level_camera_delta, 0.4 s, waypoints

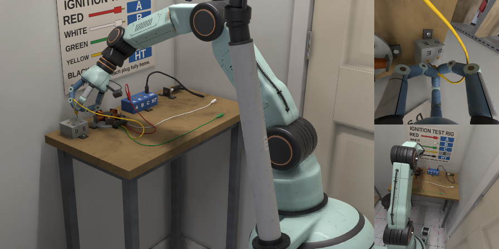R -334 605 1504, -56 76 -31, -67 -64 -37, 5, tips 0 -8 129, 12 4 133, -11 4 133. Base. Camera 1480, 0 40 92, 100 -1 0

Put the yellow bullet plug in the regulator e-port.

R494509501500500500495t500502500i490497493m511496493 B500500500
